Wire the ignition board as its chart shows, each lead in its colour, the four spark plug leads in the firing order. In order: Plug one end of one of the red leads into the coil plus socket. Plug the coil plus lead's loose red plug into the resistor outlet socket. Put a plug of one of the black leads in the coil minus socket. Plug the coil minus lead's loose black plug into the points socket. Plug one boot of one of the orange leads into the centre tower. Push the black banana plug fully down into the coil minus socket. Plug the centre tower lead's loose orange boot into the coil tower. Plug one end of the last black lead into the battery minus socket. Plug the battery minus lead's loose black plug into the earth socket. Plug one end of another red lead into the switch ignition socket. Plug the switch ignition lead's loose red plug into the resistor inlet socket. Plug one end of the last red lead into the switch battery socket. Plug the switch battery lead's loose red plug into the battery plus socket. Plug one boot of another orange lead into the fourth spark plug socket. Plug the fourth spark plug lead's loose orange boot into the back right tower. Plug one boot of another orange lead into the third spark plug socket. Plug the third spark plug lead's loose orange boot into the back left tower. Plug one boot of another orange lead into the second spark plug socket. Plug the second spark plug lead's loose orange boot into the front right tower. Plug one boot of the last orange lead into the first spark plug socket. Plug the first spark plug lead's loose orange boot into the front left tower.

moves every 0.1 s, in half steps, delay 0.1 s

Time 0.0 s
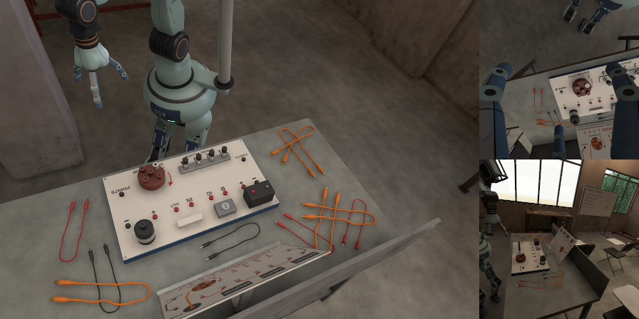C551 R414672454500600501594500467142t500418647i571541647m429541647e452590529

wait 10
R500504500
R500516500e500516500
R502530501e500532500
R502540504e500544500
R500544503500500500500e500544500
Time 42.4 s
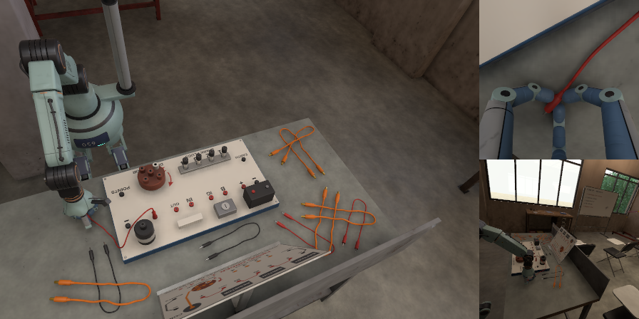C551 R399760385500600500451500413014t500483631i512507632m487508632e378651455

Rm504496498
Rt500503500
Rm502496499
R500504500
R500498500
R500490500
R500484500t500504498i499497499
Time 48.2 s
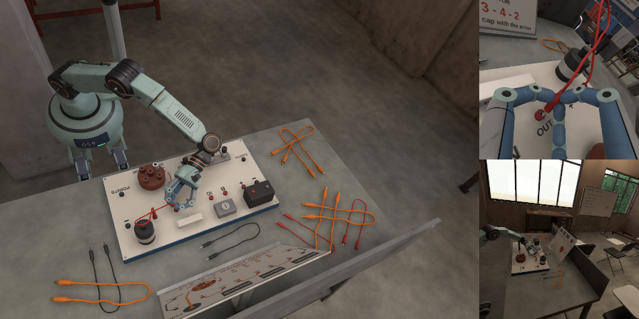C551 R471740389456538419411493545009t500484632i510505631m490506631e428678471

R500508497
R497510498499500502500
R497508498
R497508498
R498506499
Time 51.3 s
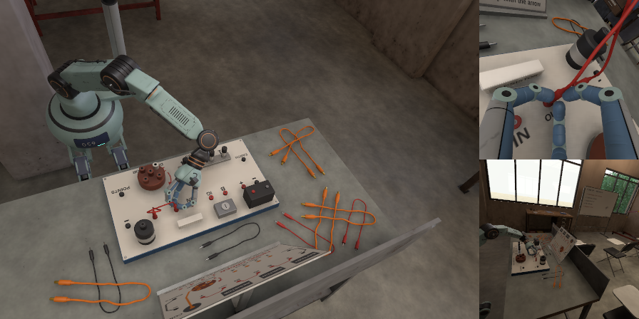C551 R473743392461558429410494544012t500484633i513506633m491505631e425674471

R500502500t500506496m499497500
R500500500t500503498i498498499m500499500
R498500499502500501500t500499500i501500500m500501500
R498500499t500497500i503501500m498503500
Rt500495500i504502500m496504500
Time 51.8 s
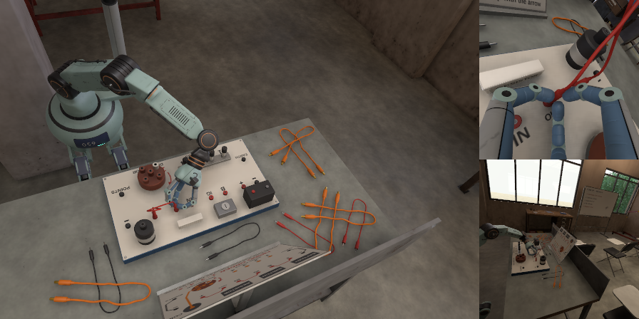C551 R473743392461559429410494544012t500484632i514506633m490504631e425674471

Rt500490501i508506500m490506501
Rt500494500
Rt500498500i504503500
Ri501501500m497502501
hold
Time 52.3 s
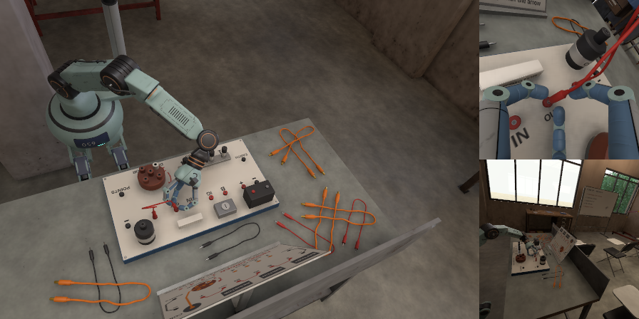C551 R473743392461559429410494544031t500475633i521512633m481511632e425674471

hold
hold
hold
hold
hold
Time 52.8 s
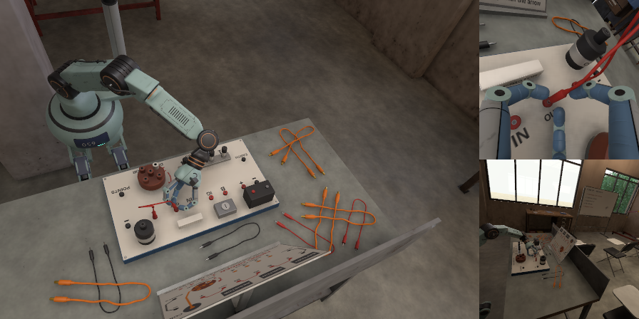C551 R473743392461559429410494544032t500476633i521512633m480512632e425674471

hold
R498500499498502496500i499500500
R496500495496504495500t500501500i498500499
R496500492495506494500i499500500
R496500492495506494500
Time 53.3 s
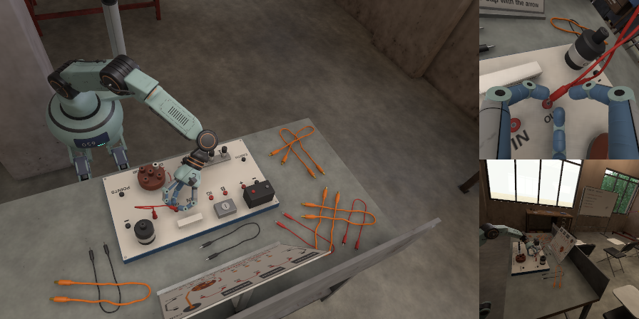C551 R472743391461559429411497546031t500477633i520512633m480512632e425674470

R498500496498504496500
hold
hold
Rt500504500i496497500m504498500
Rt500502499i497498498m502499499
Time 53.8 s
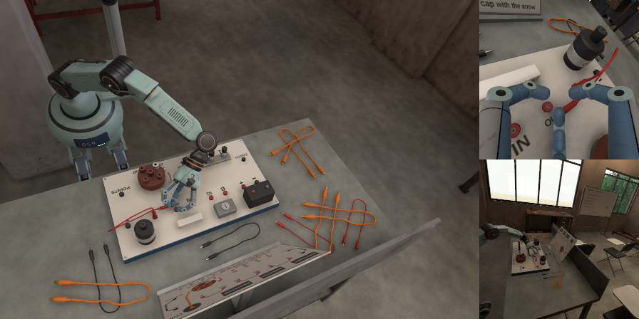C551 R472743390461559429412500548030t500477633i520512633m480512632e425674470

Rt500503500i497498500m503498500
Rt500501499i497498498m502498499
Rt500502501i499499501m502499501
Rt500502499i497498499m503498499
Rt500503501i497499501m503498501
Rt500501499i498499499m502499499
Rt500503498i495498497m505498497
Rt500501499i499499499m501499499
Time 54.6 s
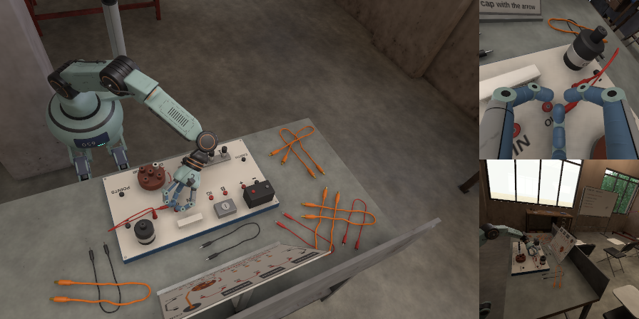C551 R472743390461559429412500548017t500483632i514508632m486508632e425674470

Rt500503499i497498499m503498499
Rt500503501i499499502m501499502
Rt500499501i501501501m499501501
Rt500501500i498499499m502499499
Rt500502501i500500501m501500501
Rt500502499i498499499m502499499
Rt500504498i495497497m505497497
Rt500501500i499499500m501499500
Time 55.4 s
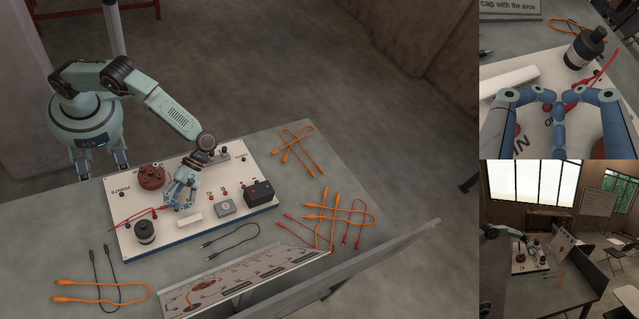C551 R472743390461559429412500548008t500487631i510506631m490506631e425674470

Rt500502499i497499499m503498499
Rt500503502i499499503m501499503
Ri498499502m502499502
Rt500503502i498499502m502499502
Rt500505500i496498500m504498500
Rt500502498i497498498m503498498
Rt500503498i496497497m504498497
Rm505497497
Rt500504498
R500500503
R504502505
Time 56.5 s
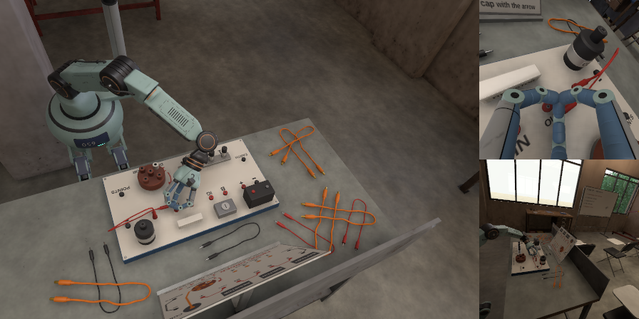C551 R472743390461559429412500548000t500492633i507504633m493504634e425674470

R505506506
R504510505
hold
hold
hold
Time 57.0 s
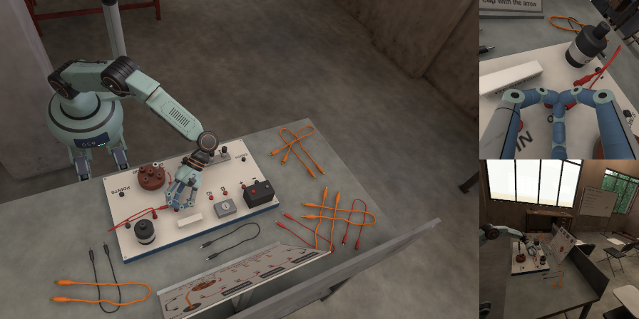C551 R473745391461559429412500548000t500492634i507504633m493504634e425675470

R500492503
R504482505
R504470508t500502498i498499498m502499497
R506458509t500498499i501501499m499501498
R507438510t500491499i508504499m492505499
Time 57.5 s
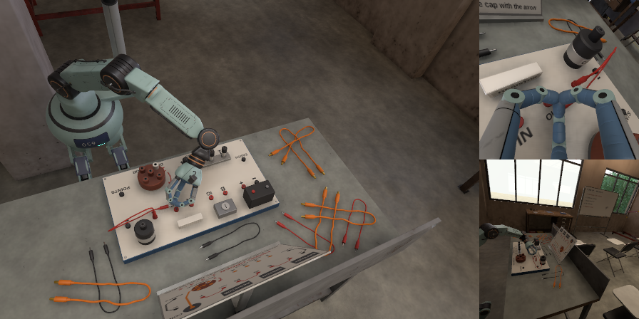C551 R473741392461559429412500548000t500492633i507504633m493504634e425673471

R507424510t500495500i505502500m496502500
R504426508t500490500i510505500m491505500
R502432507t500495500i505503500m495503500
R500448503t500493500i507504500m493504500
R500464500
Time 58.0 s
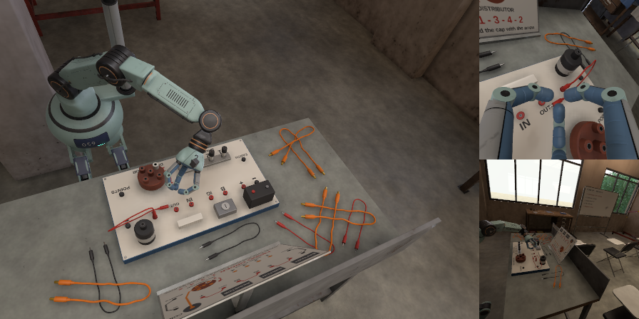C551 R475722395461559429412500548020t500482633i516509632m485509632e422667474

R500482500
Ri501501500
R500500500
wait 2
R501498498
R502494494500496497500
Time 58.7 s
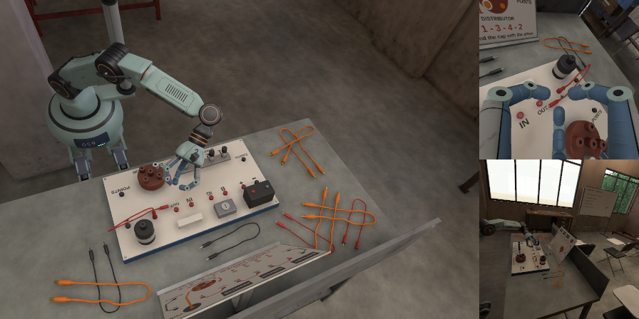C551 R475717395461559429412500548029t500478633i519511632m481511633e422666475

R502490491498494493500
R504484488496492492500
R506478485496488489500
R508472483496484485500
R509464482496480482500
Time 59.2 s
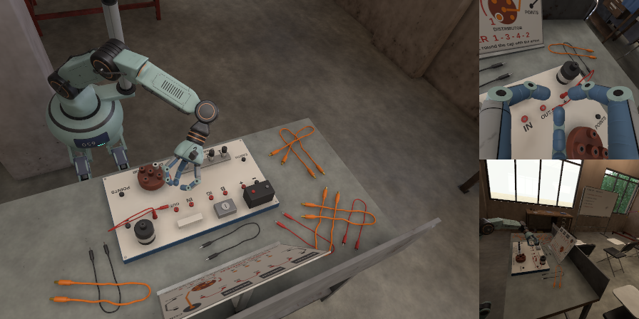C551 R476714392469559425410506542029t500478633i519511632m481511633e418662475

R510460483494478481500
R510456487493476480500
R510450493492472477500
R510444497494468475500
R510442503495464474500
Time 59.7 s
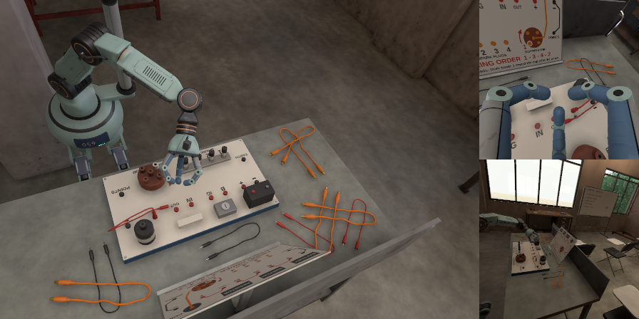C551 R480702388498558418406526521029t500478633i519511632m481511633e405649478

R512444507494462475500
R511450508492458477500
R516454509490454483500
R520456510486448489500
R526458512478442499500
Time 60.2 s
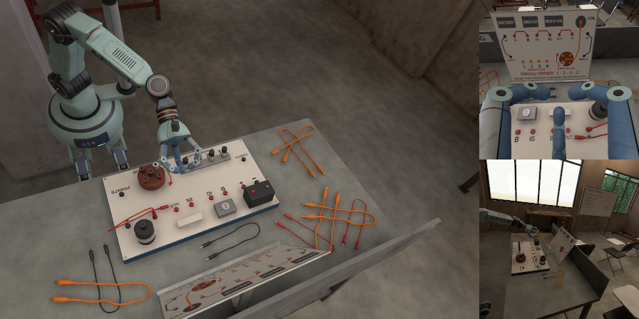C551 R484688390540548422412546484029t500478633i519511632m481511633e388638483

R534458518467432510500
R540458527452422521500
R541466536436416532500
R539480544423412540500
R536496549411408546500
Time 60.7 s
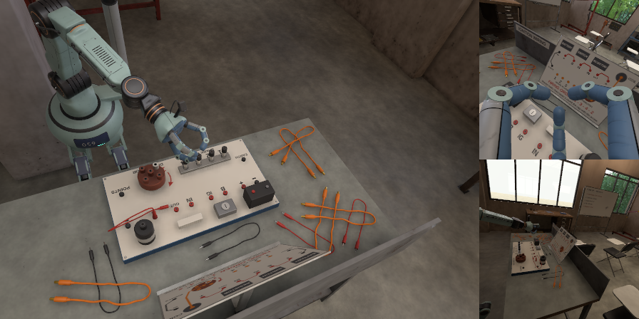C551 R495676398579533448442515420029t500478633i519511632m481511633e380635484

R532512547402408547500
R528528539401412546500
R521538528400416543500
R513546520403416540500
R500554513407416538500
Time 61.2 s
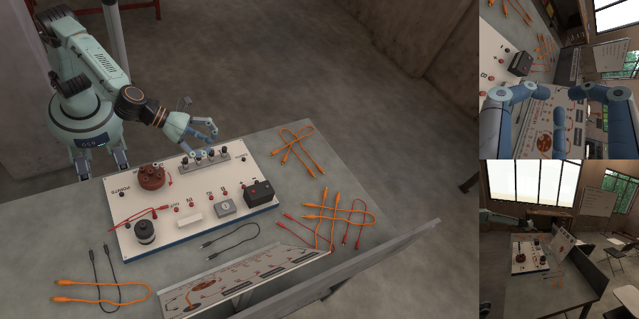C551 R503681411590543490526430434029t500478633i519511632m481511633e385640477

R488560503414418535500
R477562498419418534500
R467562490426418535500
R459560482435420534500
R452556477442424534500
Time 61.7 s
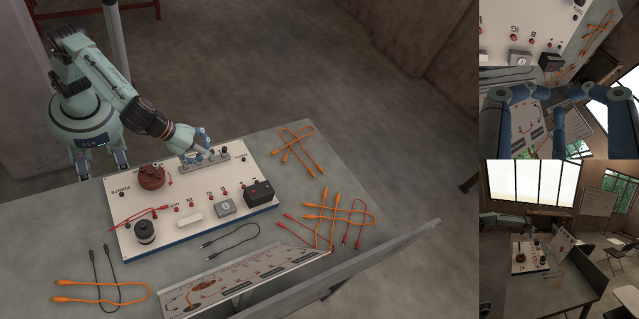C551 R498698412569571509564433538029t500478633i519511632m481511633e394648469

R448550473449428534500
R446544472458432533500
R446538469465436534500
R446532469470442533500
R447526470477448530500
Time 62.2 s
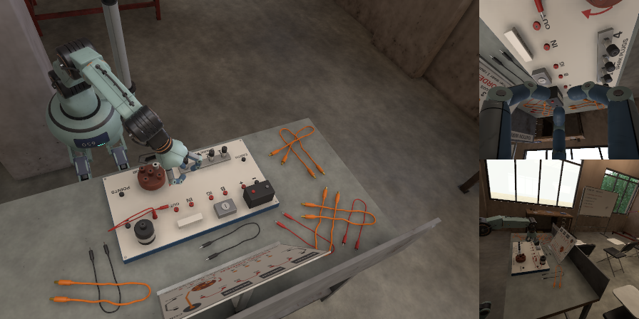C551 R482711404537593508530480593029t500478633i519511632m481511633e400656462

R453518472482454527500
R456512475486460525500
R461510478488464523500
R466508482491470518500
R474506485495478516500
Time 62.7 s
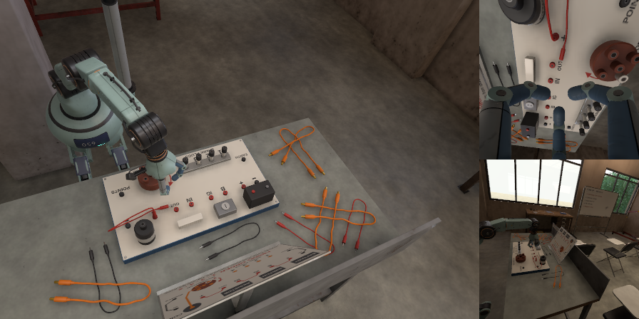C551 R468716397510599502489499599029t500478633i519511632m481511633e403661459

R480502487496484512500
R488502493497490508500
R492500497499494504500
hold
R500502500
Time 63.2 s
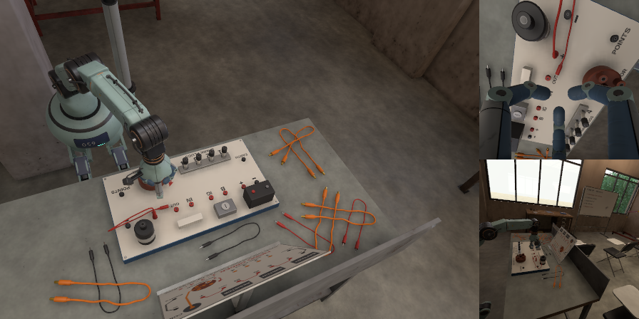C551 R463717394501600500475500597029t500478633i519511632m481511633e404664457

hold
hold
R500520500
R500546500499500502500
R500572500
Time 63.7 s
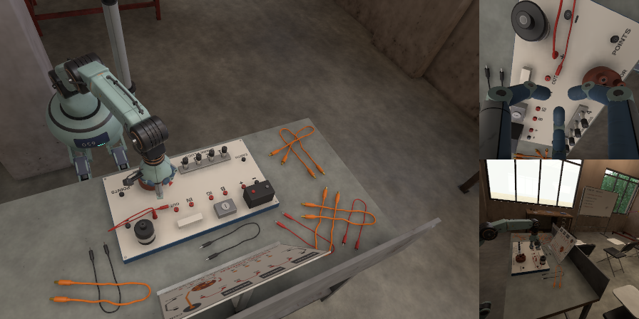C551 R463719394500600500475500597029t500478633i519511632m481511633e404663457

R500586500
R500576500
R500554500
R500528500
hold
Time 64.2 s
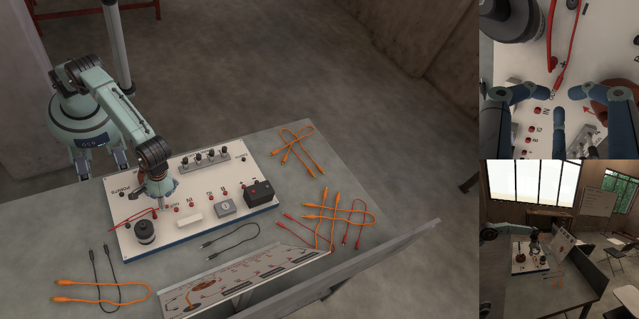C551 R463738394499600500475500597029t500478633i519511632m481511633e404664457

hold
hold
hold
R498516499500494500500
R496532499500486500500
R494546501500482500500
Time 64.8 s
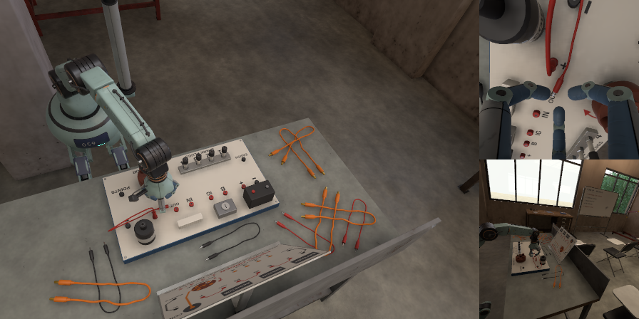C551 R462740394500600500473500596029t500478633i519511632m481511633e404664457

R493548502500482500500
R494536501500488500500
R497520500
R500508500
hold
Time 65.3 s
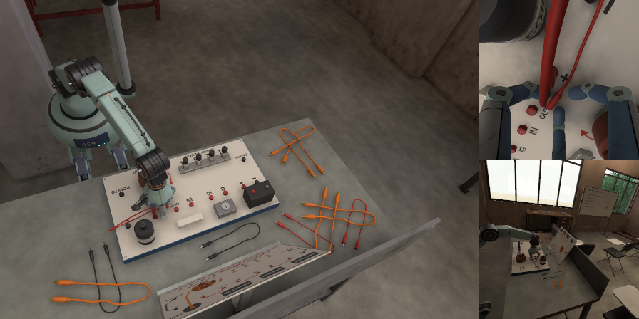C551 R461750394500600500462500592029t500478633i519511632m481511633e404666456

hold
R500504500t500501500m501500500
R500508500t500503499i497498499m503498499
Rt500505500i496498500m504498500
R500502500t500505500i496498500m504498500
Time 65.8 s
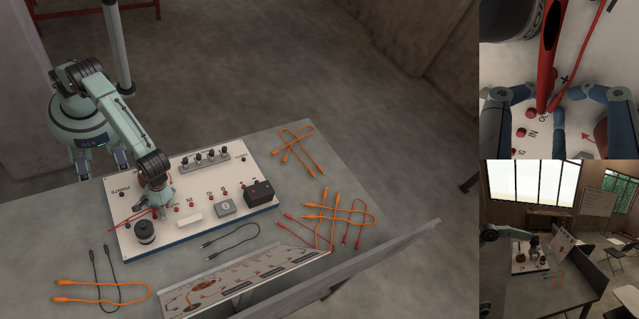C551 R461752394500600500462500592026t500480632i518510632m482510632e405666455

Rt500499500i500500501m501500500
Rt500501498i497498498m503498498
Rt500504498i494497497m506496497
Rt500505498i494496496m506496496
hold
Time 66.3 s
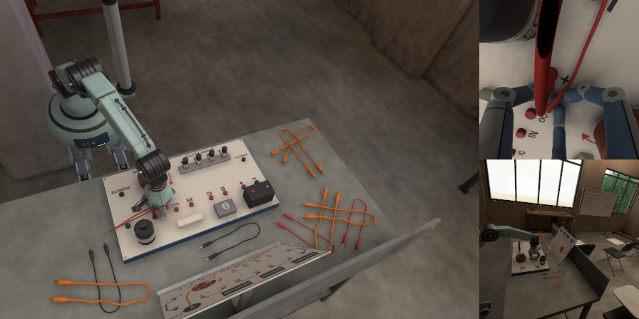C551 R461752394500600500462500592014t500484631i513508630m488507631e405666455

Rt500503499i497498499m504497498
Rm503497499
R500502500t500504499
Ri498498499
Rt500504498i498497499m503496498
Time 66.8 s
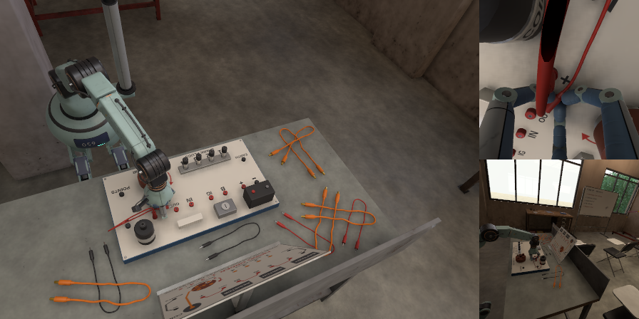C551 R461752394500600500462500592011t500485631i510507630m490507631e405666455

hold
hold
hold
R500500500
R500496500
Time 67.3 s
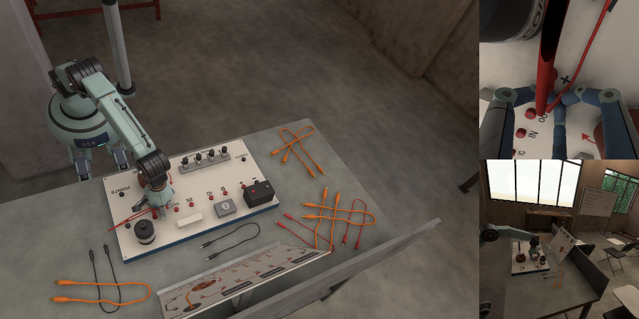C551 R461752394500600500462500592010t500485631i510507630m490507631e405666455

R500492500
R500486500
R500482500
R500480500
R500476500t500504498m502495497
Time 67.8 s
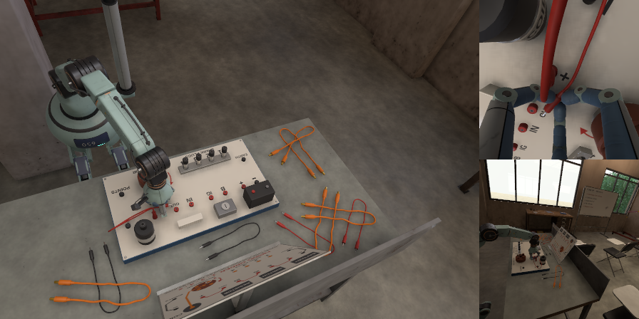C551 R461749394500600500462500592010t500485631i510507631m490507631e404665456

R500474500
R500478500
R500484500
R500488500
hold
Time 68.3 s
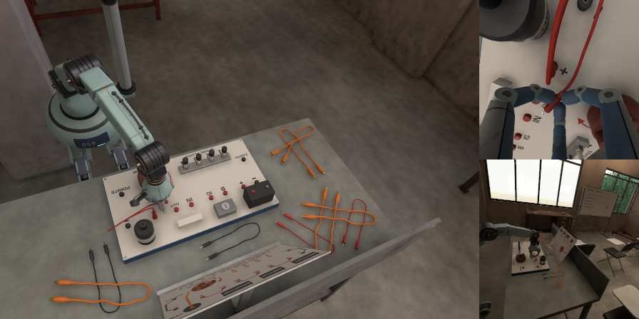C551 R461743394500600500462500592010t500485631i510507631m490507631e404664457

Ri500497499
hold
hold
R502496501500506500500
R502490501498516499500
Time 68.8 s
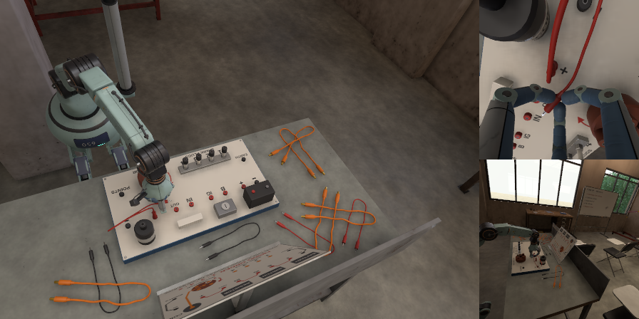C551 R461742394500600500462500593010t500485631i510507631m490507631e404664457

R503482502497528498500
R504476505498538496500
R505470506499550494500
R505464506498560493500
R504462508498564493500
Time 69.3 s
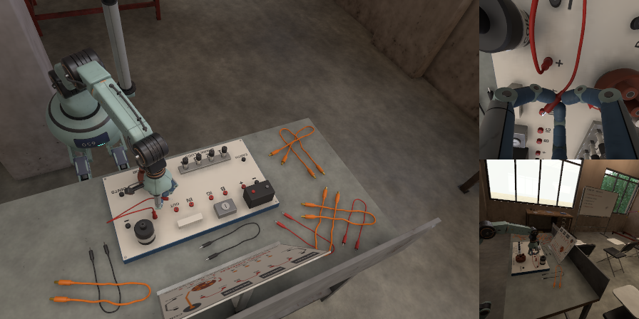C551 R462736395503600497498503600010t500485631i510507631m490507631e402661459

R504460508498564493500m501495498
R506460509500564493500
R507460508500564490500
R507462508500566490500
R506460509500566490500
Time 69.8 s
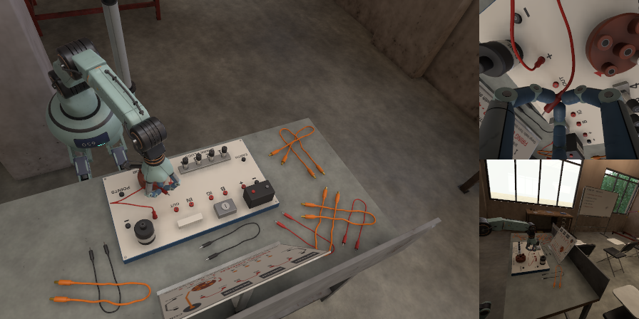C551 R464725397507599493556502583010t500485631i510507631m490507631e399655463

R504462508501564488500
R505460506501564488500
R505462506504564488500
R506460509505564486500
R506460509504564485500
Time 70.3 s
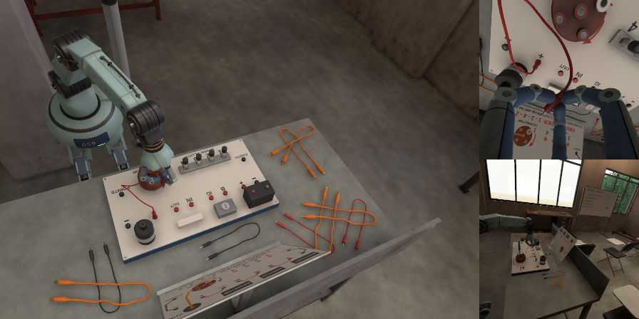C551 R465714399512599488594493535010t500485631i510507631m490507631e397650467

R506462509504564485500
R506462509505564484500
R507464508506564485500i501496499
R509466512508562483500
R512474514509562484500
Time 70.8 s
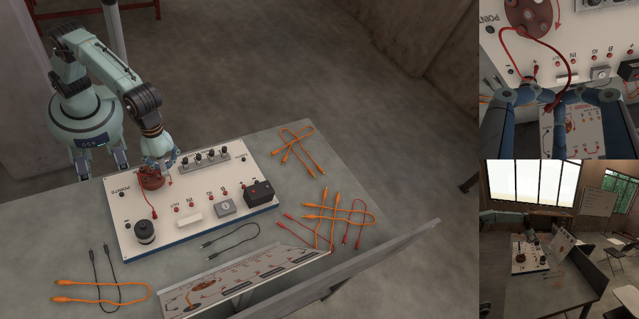C551 R467704402517597484594479475010t500485631i510506631m490507631e394646471

R512484517511564486500
R514498518512562487500
R515512516514562488500
R514520515514558491500
R508516509511536496500
